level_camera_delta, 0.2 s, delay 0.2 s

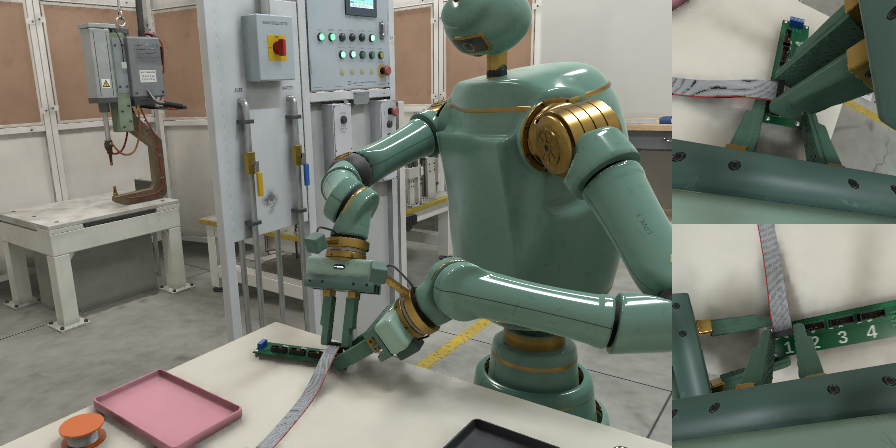R -16 373 830, -15 90 -40, -93 0 36, 22. L -1 399 827, -75 59 30, 37 0 93, 39. Camera 415, -1 23 97, 100 4 0

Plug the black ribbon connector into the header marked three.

R500495500500500500478 L501508500501500497490
